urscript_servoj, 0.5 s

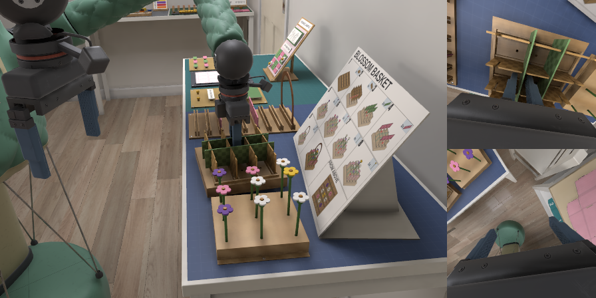R joints -21 131 29 114 126 -77 38, 645 -362 267, 0 0 -100, 0 -100 0, 110. L joints 118 27 -122 100 111 -69 90, 782 57 71, 1 1 -100, 46 -89 0, 19. Torso joints 487. Camera 985 -756 516, -24 84 -48, 96 26 -3
servoj([-0.3600, 2.2790, 0.5124, 1.9982, 2.1914, -1.3490, 0.6681]) # right
rq_move(0) # right
servoj([2.0542, 0.4678, -2.1247, 1.7458, 1.9420, -1.2055, 1.5644]) # left
rq_move(211) # left
set_torso([0.487])

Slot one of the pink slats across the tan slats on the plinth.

servoj([2.0678, 0.4802, -2.0958, 1.7327, 1.9771, -1.2472, 1.5330]) # left
